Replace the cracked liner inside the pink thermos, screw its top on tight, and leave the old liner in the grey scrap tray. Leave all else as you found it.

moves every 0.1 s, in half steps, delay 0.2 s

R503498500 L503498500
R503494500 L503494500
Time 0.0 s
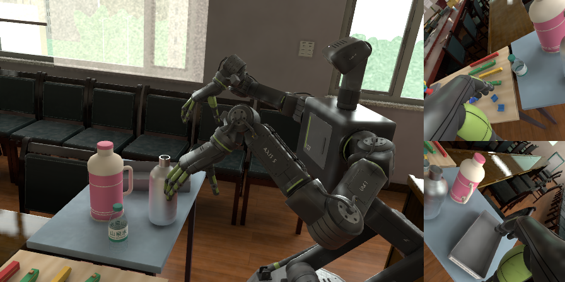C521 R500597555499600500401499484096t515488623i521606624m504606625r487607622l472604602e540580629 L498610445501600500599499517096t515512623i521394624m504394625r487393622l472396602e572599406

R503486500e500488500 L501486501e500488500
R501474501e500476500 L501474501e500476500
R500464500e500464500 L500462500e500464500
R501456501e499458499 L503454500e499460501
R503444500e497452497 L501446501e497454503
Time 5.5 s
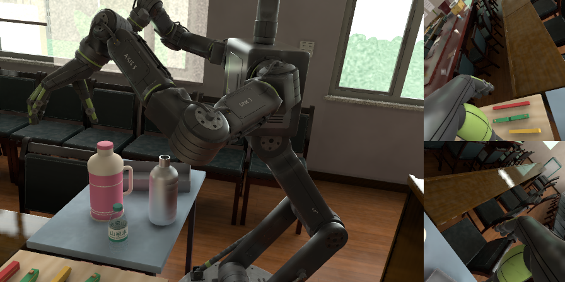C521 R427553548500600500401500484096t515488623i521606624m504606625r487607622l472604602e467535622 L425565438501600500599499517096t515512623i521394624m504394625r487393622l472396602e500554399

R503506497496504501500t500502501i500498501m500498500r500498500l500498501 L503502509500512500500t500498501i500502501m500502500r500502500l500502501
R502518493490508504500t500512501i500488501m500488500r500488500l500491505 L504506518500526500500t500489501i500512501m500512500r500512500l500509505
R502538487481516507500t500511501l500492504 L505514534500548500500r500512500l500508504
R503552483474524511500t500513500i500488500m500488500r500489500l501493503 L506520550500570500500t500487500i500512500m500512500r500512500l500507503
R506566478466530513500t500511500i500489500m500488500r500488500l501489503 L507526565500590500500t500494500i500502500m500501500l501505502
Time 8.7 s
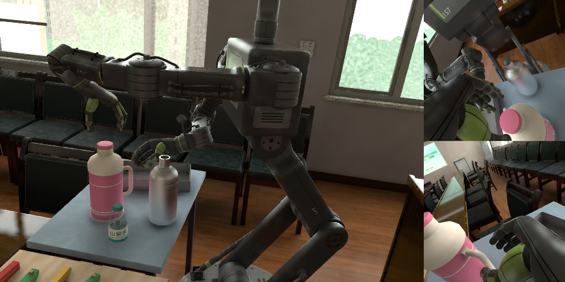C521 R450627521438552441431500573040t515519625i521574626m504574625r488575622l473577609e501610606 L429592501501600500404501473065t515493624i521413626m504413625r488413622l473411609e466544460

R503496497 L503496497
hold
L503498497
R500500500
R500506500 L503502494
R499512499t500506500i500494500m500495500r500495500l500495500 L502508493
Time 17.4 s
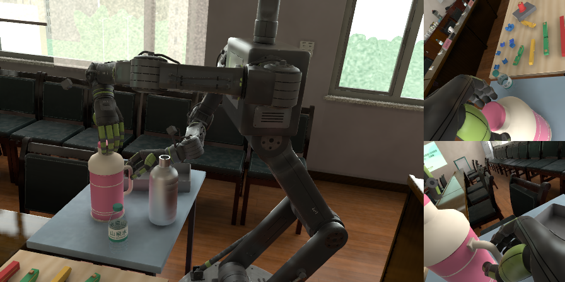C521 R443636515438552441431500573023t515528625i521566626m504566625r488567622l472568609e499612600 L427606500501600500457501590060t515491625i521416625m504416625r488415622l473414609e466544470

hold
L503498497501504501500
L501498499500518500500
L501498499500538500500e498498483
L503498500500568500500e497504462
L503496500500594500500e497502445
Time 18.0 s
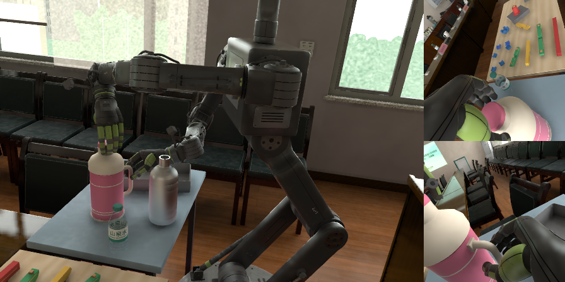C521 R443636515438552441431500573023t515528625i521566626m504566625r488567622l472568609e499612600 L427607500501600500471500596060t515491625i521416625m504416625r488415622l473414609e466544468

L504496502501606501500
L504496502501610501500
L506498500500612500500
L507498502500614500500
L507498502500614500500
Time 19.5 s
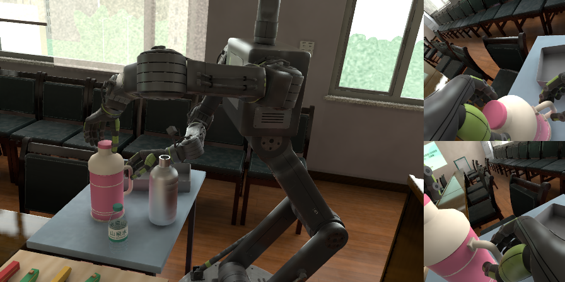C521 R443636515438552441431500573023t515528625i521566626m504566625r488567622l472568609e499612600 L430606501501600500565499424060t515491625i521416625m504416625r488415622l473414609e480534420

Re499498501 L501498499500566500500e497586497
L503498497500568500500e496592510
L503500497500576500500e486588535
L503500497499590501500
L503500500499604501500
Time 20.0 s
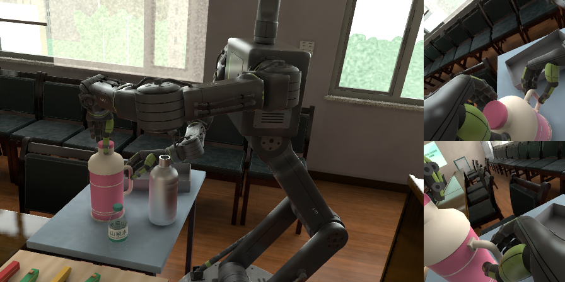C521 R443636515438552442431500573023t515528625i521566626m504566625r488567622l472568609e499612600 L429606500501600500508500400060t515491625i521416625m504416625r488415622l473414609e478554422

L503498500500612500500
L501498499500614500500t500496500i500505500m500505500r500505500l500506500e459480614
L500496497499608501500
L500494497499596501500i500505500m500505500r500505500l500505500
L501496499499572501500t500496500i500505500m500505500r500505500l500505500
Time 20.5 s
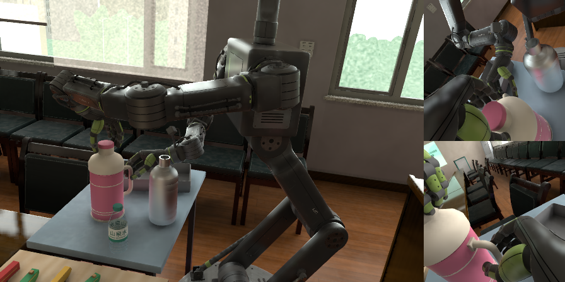C521 R443636515438552441431500573023t515528625i521566626m504566625r488567622l472568609e498612600 L430606500501600501420501440054t515488625i521420625m504419625r488419622l473419609e468554447

L500498497499544501500t500496500i500505500m500505500r500505500l500506500
L500498494497520503500t500496500i500505500m500505500r500505500
Lt500501500i500505500m500505500r500505500l500505500
Li500505500m500505500r500505500l500505500
Lt500499500i500501500m500501500r500506500
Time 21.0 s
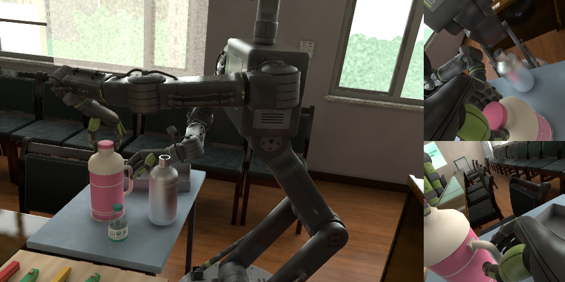C521 R443636515438552441431500573023t515528625i521566626m504566625r488567622l472568609e498612600 L429606500501600500404501473044t515485625i521426625m504426626r488426622l473426609e467553459

L501498499500496500500t501489498i500504499m501502499
L501498499500482500500t501480496i500507498m501503498
L503498500500460500500t502477495i500511497m500506498e502502462
L504496502500430500500m500507498
L504496502500406503500t502480496i499513497m500509498r500502500l500502500
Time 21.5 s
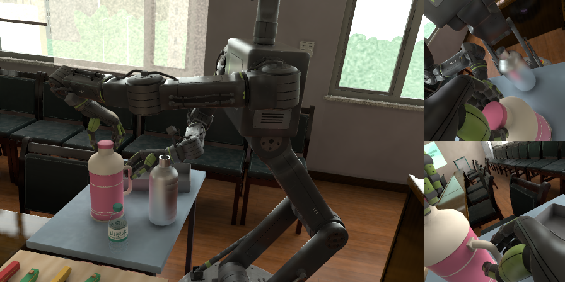C521 R443636516438552441431500573023t515528625i521566626m504566625r488567622l472568609e498612600 L429606500501600500409501459040t514482624i521428625m504426625r488432622l473430609e467553455

L504496502501394501500e528512385
L503496503500388500500r500501500
L501496504500388500500t502479496
Rm500499500 L501496507501394501500e536474419
L501496507503408500500
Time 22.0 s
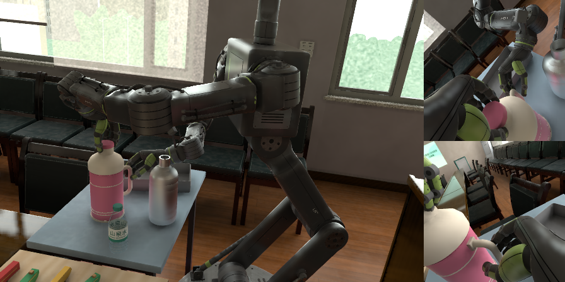C521 R443635515438552441431500573023t515528625i521566626m504567626r488567622l472568609e499612600 L430606500501600499482499402039t515482624i521428625m504427625r488433622l473431609e476555427

L500496506503420500500
L500496506500426500500e510458479
Rm500499499 L500496506500428500500
Re500500500 L500496503500430500500e502492496
L500496503500430500500
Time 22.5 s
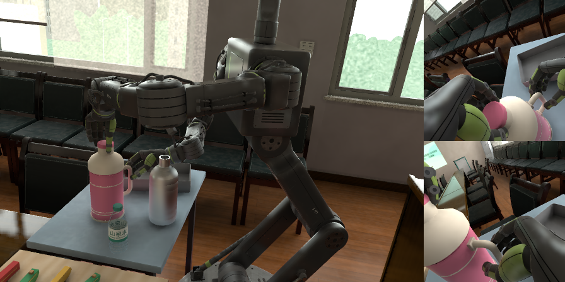C521 R443635515438552442431500573023t515528625i521566626m504566626r488567622l472568609e499612600 L429606501501600500555499416039t515482624i521429625m504428625r488433622l473431609e480545418

L497496503500422500500
L497496503500414500500
Rm500499500 L496496501500406500500
L496496501500396500500
L494496500500388500500e461508584
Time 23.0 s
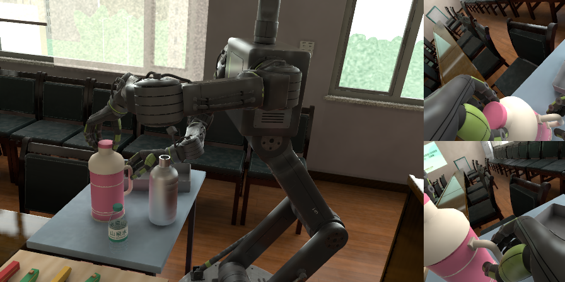C521 R443635515438552442431500573023t515528625i521566626m504566625r488567622l472568609e499612600 L429606501501600500597499475039t514482624i521429625m504428625r488433622l473431609e477548423

L496494498499384501500
L497494497497384500500e468510603
L500496497497384497500e474480603
L502496496497384497500e479448603
L502496493499384499500e486460593
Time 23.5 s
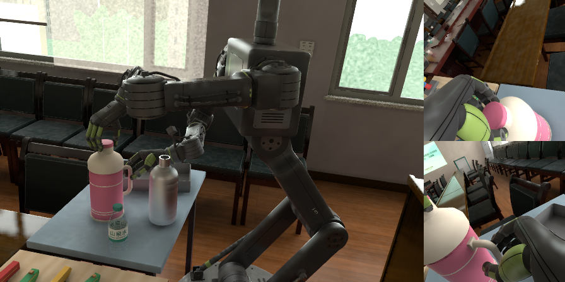C521 R443636515438552441431500573023t515528625i521566626m504566625r488567622l472568609e498612600 L427606501500600501569499572039t514482624i521429625m504427625r488433622l473431609e468548447

L502494493499384499500
L504496493499388499500e500510566
L506496494499402499500t504478496e500492558
L507496496499430499500e502488540
L506496497500456500500t503486498i500508499m500505499e501496521
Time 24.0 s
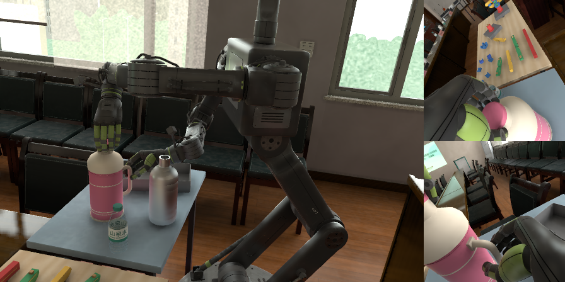C521 R443636515438552441431500573023t515528625i521566626m504566625r488567622l472568609e499612600 L427606500500600500476500597039t514482624i521429625m504427625r488433622l473431609e466544467

L503496497500480500500t500497500i500502500m500501500
Lt499502500i500499500m500499500r500498500l500498500
Lt499504500i500497500m500497500r500496500l500496500
Rm500501500 L503496500t500506500i500494500m500493500r500491500l500490500
Lt500509499i500489499m500489499r500487500l500484500
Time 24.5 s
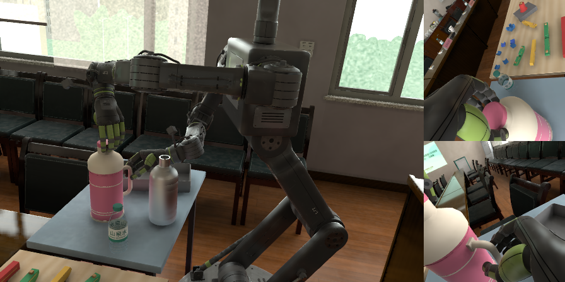C521 R443636515438552441431500573023t515528625i521566626m504565625r488567622l472568609e499612600 L428606500500600500456500590044t514484625i521426625m503425626r488431622l473430609e466544469

Lt501505500i500491500m500492500r500487500
Lr500491500
Rm500499500 Li500499500m501500500
hold
hold
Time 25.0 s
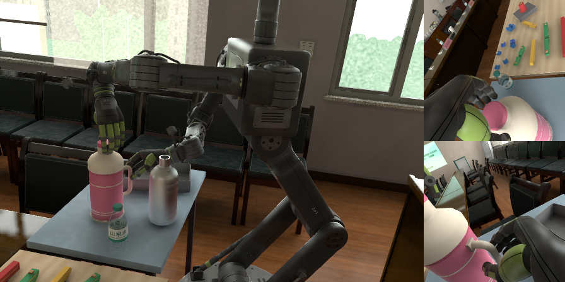C521 R443636515438552441431500573023t515528625i521566626m504566625r488567622l472568609e499612600 L428605500501600500457500590060t515491625i521416625m504416625r488416622l472414609e466543470

hold
L503498497500518500500t500495500i500506500m500505500r500505500l500505500
L503498497500538500500e498500480
L501498499500558500500t500495500m500505500r500505500l500505500
L501498499501568499500t500496500i500505500m500505500r500505500l500505500e498502460
L501498499500552500500t500496500i500505500m500505500r500505500l500505500
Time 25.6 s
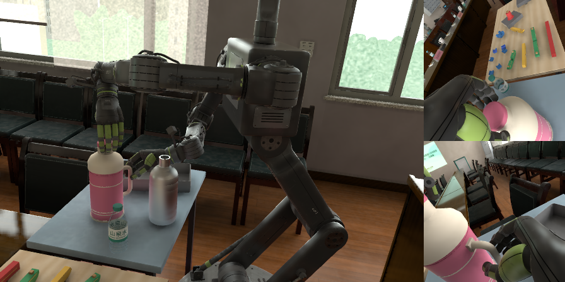C521 R443636515438552441431500573023t515528625i521566626m504565625r488567622l472568609e499612600 L428606500501600500481500598051t515486625i521422625m504420625r488420622l473419609e466543466

L501498499501528501500t500496500m500505500r500505500l500505500
Lt500501500i500504500m500505500r500505500l500505500
L503498497500502500500i500504500m500505500r500505500l500505500
Lt500499500i500499501m500501500r500505500l500504500
Lt500489499i500502500m500501500
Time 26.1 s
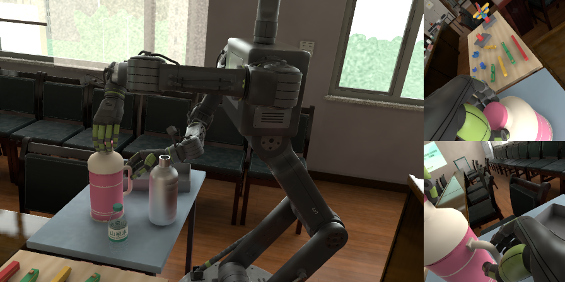C521 R443636515438552441431500573023t515528625i521566626m504565625r488567622l472568609e499612600 L428606500501600500508500600044t515486625i521427625m504427626r488428622l472427609e466543461

Lt501480497i499506499m500503499
Lt501476495i499511497m500505498
Lm500507497
Lt501478495i500513497m500510497r500503500l500503500
Lt500482496i500511498m500509498
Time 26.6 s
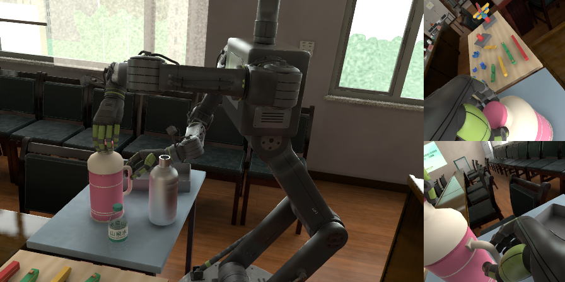C521 R443636516438552441431500573023t515528625i521566626m504565625r488567622l472568609e499612600 L428606500501600500508500600040t516481624i521427625m504426625r488431622l472429609e466543461

Lt500485497i500509498m500508498r500502500
hold
L501494499
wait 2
L503494497501482501500
L503494497501462501500
L503492497500442500500e499502531
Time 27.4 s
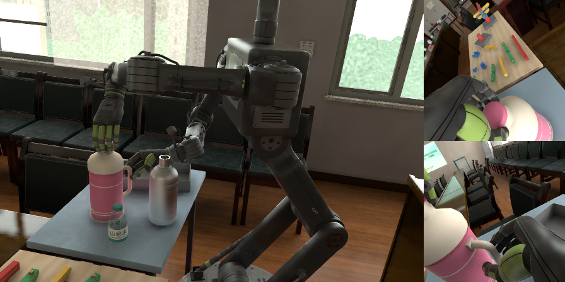C521 R443636515438552441431500573023t515528625i521566626m504566625r488567622l472568609e499612600 L428606500501600500502500600040t515482624i521428625m504426625r488434622l472432609e466543462

Re499500499 L504490496500430500500e502486540
L503480497500446500500e504474527
L503470497500474500500t501482496i499510498e502470514
L503468497t502479496i499511498m500509498
L503470497500498500500t502477495i499512498
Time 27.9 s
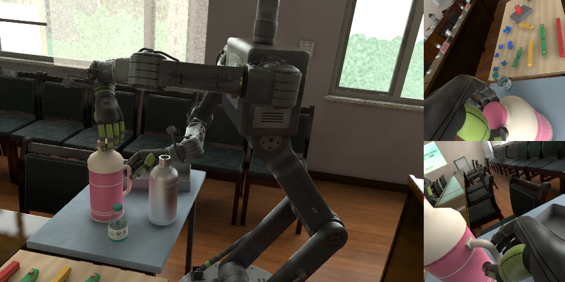C521 R443635516438552441431500573023t515528625i521566626m504566625r488567622l472568609e499612600 L428603499501600500458500591040t515482624i521428625m504426625r488434622l472432609e466540469

hold
L501488499501500501500m501510497
hold
hold
hold
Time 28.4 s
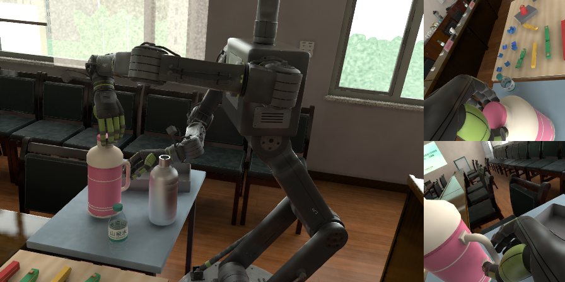C521 R443636515438552441431500573023t515528625i521566626m504566625r488567622l472568609e499612600 L428600499501600500457500590040t515481624i521428626m504426626r488434622l472432609e466538469

R507494504t500494500i500505500m500506500r500505500l500505500 L503480497e501486499
R512490510t500486500i500513500m500514500r500512500l500512500 L503464497e501470504
R521486516m500514500 L504442499e506454503
R524478519503498500500m500509500r500509500l500509500 L504430496e508442506
R514466514510490499500m500502500 L503436483e509448492
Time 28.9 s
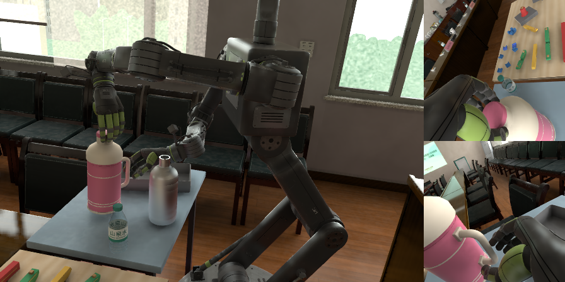C521 R445634518438552441431500573044t515517625i521576626m504577625r488576622l472578609e500611602 L428594499500600500457500590040t515481624i521428626m504426626r488434622l472432609e467533469

R500454506517480498500 L505454468e505462476
R489440497526470498500 L506476439
R483430491533460497500 L506488417e506476428
R483422488537456495500 L508492398e515460425
R485418490538454497500 L510492388e524446430
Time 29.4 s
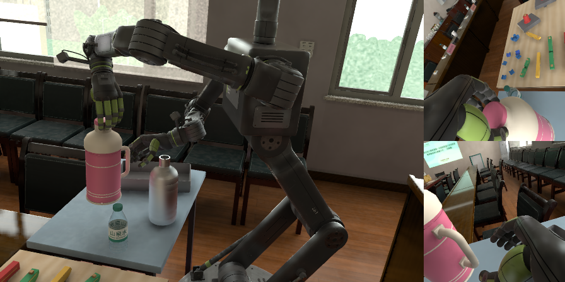C521 R445622519452564440417489555050t515514625i521579626m504579625r488580622l472582609e491604609 L429586488500600500457500590040t515481624i521428626m504426626r488434622l472432609e469523458

R488420490538454497500 L513492386e526456428
R488426490538454494500 L513492386e527476421
R481438480538454494500 L511492384e529486420
R474454470540454495500 L510492386
R467470462540454495500 L511490387
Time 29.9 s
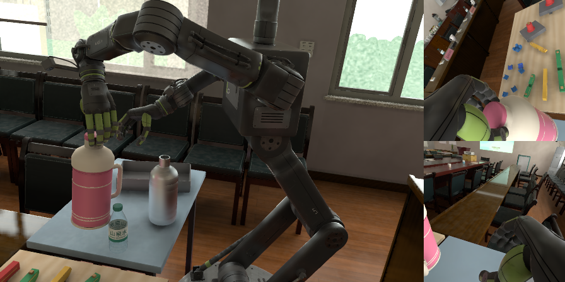C521 R441603516478586453402480509050t515514625i521579626m504579625r488580622l472582609e472585611 L432586457500600501457500590040t515481624i521428626m504426626r488434622l472432609e477513437

R464482457538454494500 L511492393
R463486455538454494500 L509492408
R463486455537454495500 L507492429
R467488460533460497500 L505492459
R475490468528466498500e467456451 L503490483
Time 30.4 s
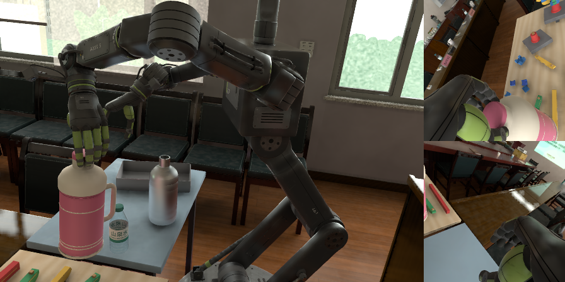C521 R432598505496598483408490462050t515514625i521579626m504579625r488580622l472582609e458570599 L435586430501600501457499590040t516481625i521428626m504426626r488434622l472432609e487513419

R484492480520474498500 L503490497
R490492490513484499500
hold
hold
R503498503
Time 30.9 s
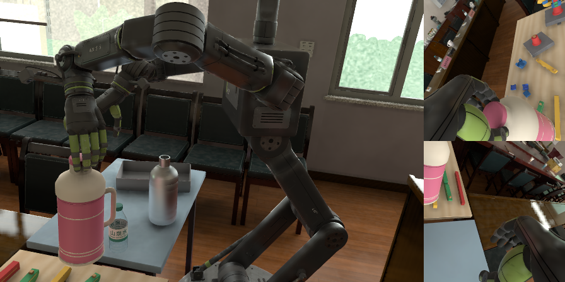C521 R428596500500600500418500443050t515514625i521579626m504579625r488580622l472582609e453563591 L435586428500600501457500590039t516481624i521428626m504426626r488434622l472432609e488513418

hold
hold
hold
L504492504
R504498504 L503494506
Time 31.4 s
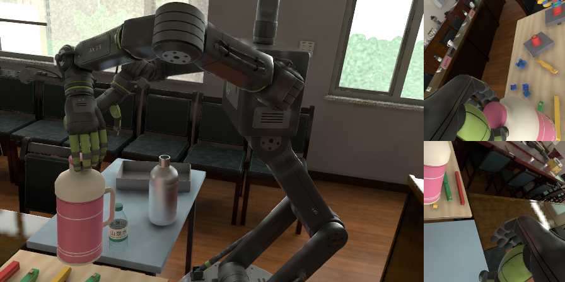C521 R428597500500600500418500443050t515514625i521579626m504579625r488580622l472582609e453563591 L435586428500600501457500590039t516481625i521428626m504426626r488434622l472432609e488513418

hold
R501498504
L503490503
hold
hold
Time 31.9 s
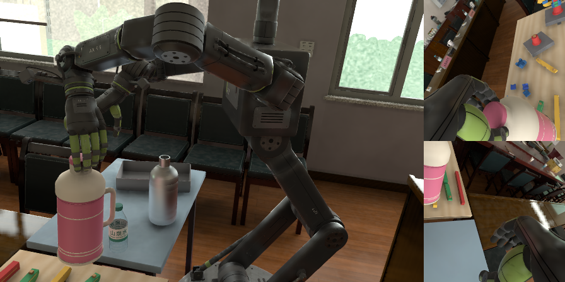C521 R428597500500600500418500443050t515514625i521579626m504579625r488580622l472582609e453563591 L435586428500600501457500590039t516481624i521428626m504426626r488434622l472432609e487514418

L503492503
Lt500478495
hold
R504498504499502501500t500504500i500498500m500499500r500495500l500495500 L500492503
R510498510494506500500t501516498i500492499m500496499 L496488501
R516500520487512501500t500505500i500498500m500499500 L486482500
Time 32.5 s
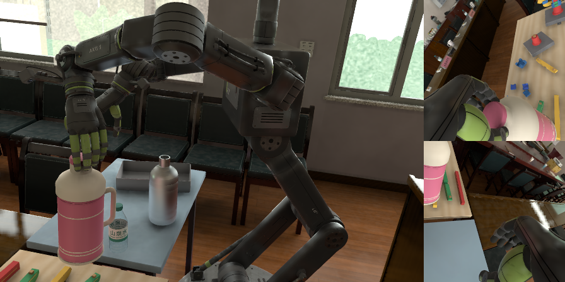C521 R428597500500600500418499443050t515514625i521579626m504579625r488580622l472582609e453563591 L435586428500600501457500590039t515481624i521428626m504426626r488434622l472432609e487514418

R526500533477522502500t501519496i500490498m500494499 L475474499499500499500
R537504545472532502500t499495500i500501500m500498500 L466470505500502497500
R547510555465540503500i500501500 L466470516
R551522559462544503500t499490502i500504501 L472476532500502500500
R552538561459546503500 L482484550499502499500
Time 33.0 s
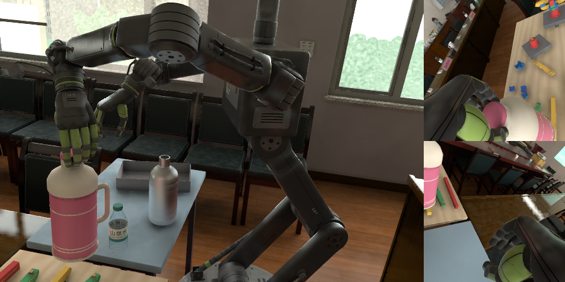C521 R434597507496598481408489462031t515527623i521572625m504574625r488575622l472577609e461571604 L428582428502600501458500591040t515481624i521428626m504426626r488434622l472432609e483514423

R551554556459546503500 L487490568500502497500
R547568549459544503500e589560550 L489492585
R540574539459544503500e590558536 L491492592501502499500
R530574526459546503500e583562515 L489492596
R521570516460546502500 L491492595500502500500
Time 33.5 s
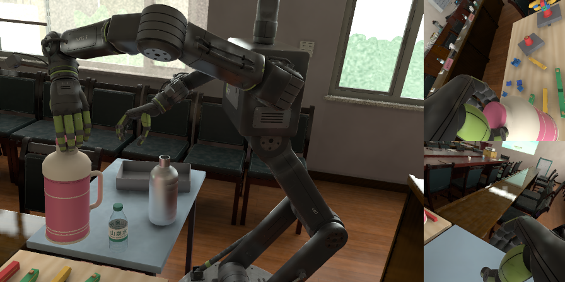C521 R445611521480584450402482509040t515520625i521575625m504575625r488575622l472577609e483588621 L422580445504600501459501591039t515481624i521428626m504426626r488434622l472432609e476516437

R518560508459544503500 L495494596
R514544503460544505500 L502494595501502499500e484510576
R513524502466540505500 L513494595e487512570
R513508502472534502500 L523496597e489520561
R510500502479524501500 L532506597e491518561
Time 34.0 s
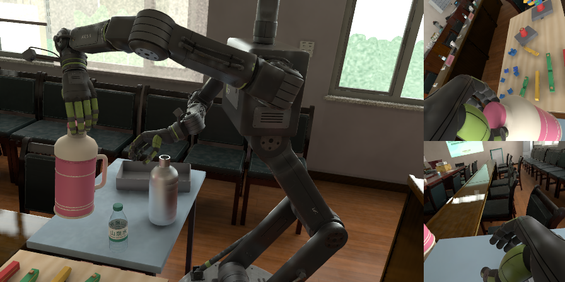C521 R449626524454561436416492553040t515520625i521575625m504575625r488575622l472577609e501604617 L420580471505600500461502592039t515481624i521428626m504426626r488434622l472432609e470519457

R506498500487514501500 L535520591
R501498499496506501500 L533536579
L530550560e491546534
L523560542e488560522
L514560523e491562511
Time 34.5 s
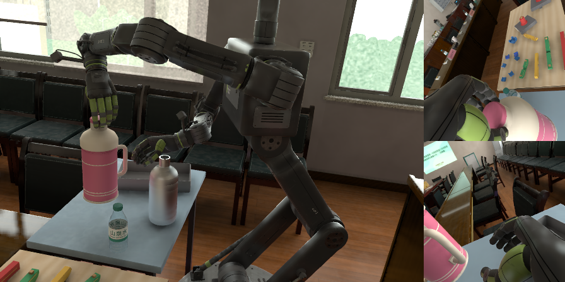C521 R450627525443552436425500566040t515520625i521575625m504575625r488575622l472577609e505607614 L427587496505600500461502592039t515481624i521428626m504426626r488434622l472432609e468527470

L508550509e493552507
L506538500e494542503
L504526499
L503516497
L503506497
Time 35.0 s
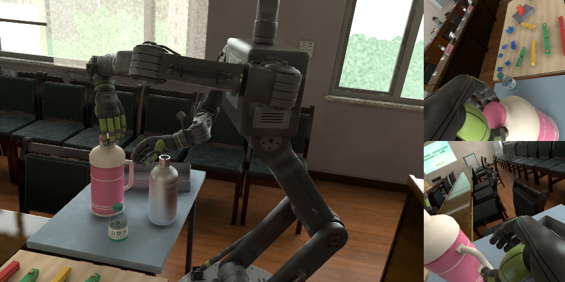C521 R450627525444552436425500566040t515520625i521575625m504575625r488575622l472577609e505607614 L429603501505600500461502592039t515481624i521428626m504426626r488434622l472432609e466540471

L501504499t501487498i500507499m500507498
Lt500498500i500501500m500501500
L504500499t500502500i500498500m500498500r500498500l500498500
Lt500503500i500496500m500496500r500496500l500496500
Lt500507500i500491500m500492500r500488500l500488500
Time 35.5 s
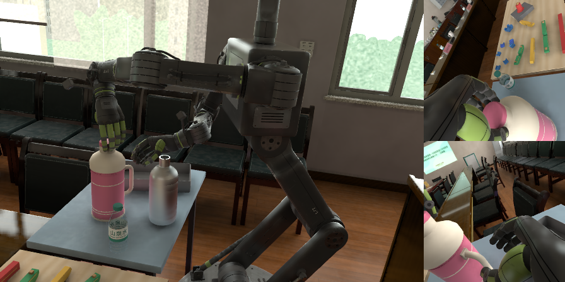C521 R450627525444552436425500566040t515520625i521575625m504575625r488575622l472577609e505607614 L429605501505600500461502592041t515483625i521427626m504426626r488434622l472432609e466542471

Lt500509500i500489500m500491500r500484500l501486500
Lt500506500i500492500
hold
Lt500499500l500496500
hold
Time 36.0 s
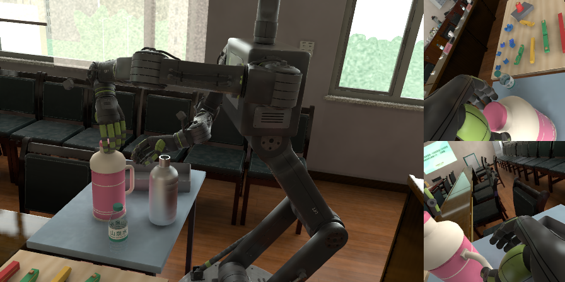C521 R450627525444552436425500566040t515520625i521575625m504575625r488575622l472577609e505607614 L429605501505600501461501592061t515491625i521416626m504416626r488417622l473417609e466542471

Li500501500
Lm500501500
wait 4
R502498496 L502498496
R503498494 L503498494
hold
hold
hold
R502506496500504500500 L503498500500508503500e499506496
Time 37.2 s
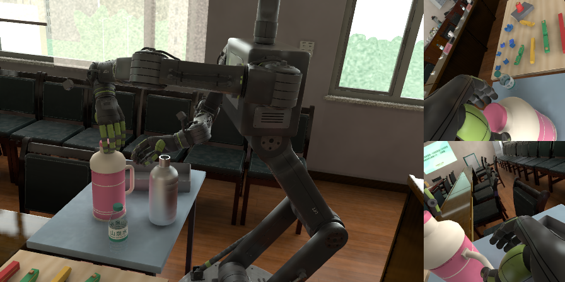C521 R450627524444552436425500566040t515520625i521575625m504575625r488575622l472577609e505608613 L429606500505600501461501592059t515490625i521416626m504416626r488416622l473413609e466542470

R500516492500506500500t500506500i500495500m500496501r500494500l500496500e503510489 L504498502500524506500e499508484
R493524484500506500500e498510477 L504498502500554506500e498508469
R484526477t500506500i500495500m500495500r500494500l500496500 L503496503503582506500e495506455
R478526474t500504500i500495500m500494500r500495500l500495500 L501498504503602503500e497508439
R479520475t500504499i500498499m500498499l500495500 L501498504501612501500e502502429
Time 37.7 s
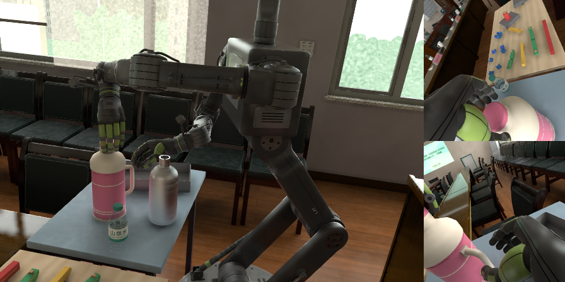C521 R448631522441552438427500569031t515524625i521570625m504571626r488570622l472574609e505610608 L429605501502600500489500599059t515490625i521416626m504416626r488416622l473413609e466543464

R486512483t501510497i500495499m500497499 L503498503501616501500
R492506488t501504499i500498500 L504496502501618501500
Rt501509498i500495500m500497500 L506498500500618500500e519474410
Rt501513496i500492498m500495499 L507498502500616500500
Rt500499501i500499500m500500501 L506498500500618500500e533482407
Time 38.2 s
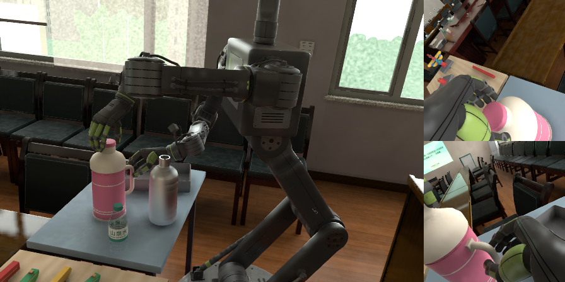C521 R444635517441552438427500569018t516533623i521565625m504567625r488566622l472569609e503612604 L429605502501600501582499558059t515490625i521416626m504416626r488416622l473413609e469540442

Rt499490503i500504501 L507500499500616500500
Rt499486504 L506498497503602500500
Rt499492501 L504498499501588499500e527488453
Rt500498500 L501498499501580499500
L501498499501572499500
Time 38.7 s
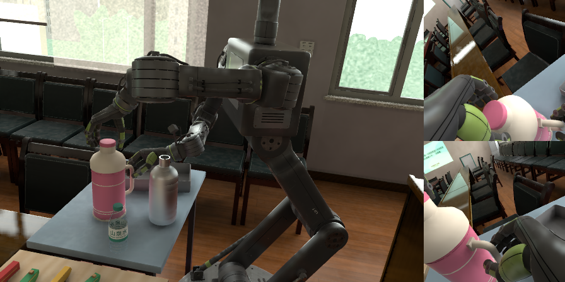C521 R444635517441552438427500569023t515528625i521565625m504566625r488566622l472569609e503612604 L430606502501600500591499460059t515490625i521416626m504416626r488416622l473413609e478536422

L501498499501564501500
L501498499501560501500
L501498499500564500500t500496500i500504500m500506500r500505500l500505500e499552496
L501498499500570500500e494588506
L503500497500576500500i500504500m500506500r500505500e492596518
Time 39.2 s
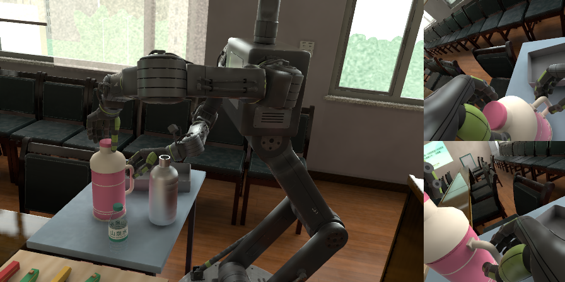C521 R444635517441552438427500569023t515527624i521566625m504566625r488566622l472569609e503612604 L431605502501600500549500413059t515490625i521417626m504417626r488416622l473413609e480540419

L503500497501570501500t500496500i500505500m500506500r500505500l500504500e488574531
L503498500501556501500t500496500i500506500m500506500r500505500l500504500
L503496500500536500500t500496500i500506500m500506500r500505500l500504500
Lt500496499i500507499m500501499r500505500l500504500
Lt500500499i500507500r500505500l500504500
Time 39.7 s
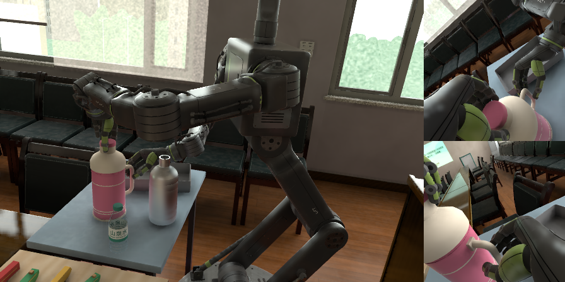C521 R444635517441552438427500569023t515527624i521566625m504566625r488566622l472569609e503612604 L431605502501600501492501400044t515484625i521425626m504426626r488425622l473422609e477555425

Lt500496499i499503499m500504498r500507500l500509500
Lt500487499i499506499m500507499
L501498499499492501500t501478496i499510497m500508498
L500498500499476501500t501477495i500511497
L501496501500456500500t501485497i500508498m500506498e512486475
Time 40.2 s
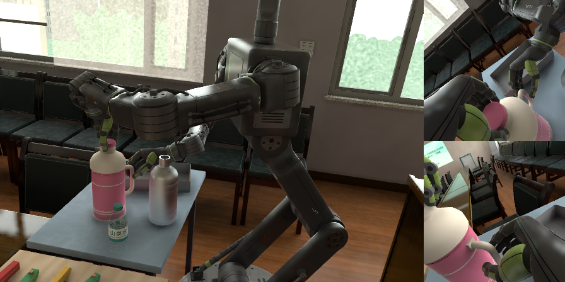C521 R444635517441552438427500569023t515527624i521566625m504566625r488566622l472569609e503612604 L431605502501600500490500401041t515483624i521428626m504427625r488433622l473431609e477555425

L500496503500436500500e515464466
L500496503500426500500
L500496503500424500500
L501498504500426500500t501484497i499509498e507492487
L501498504500428500500t501482496i499510498m501508498e503530500
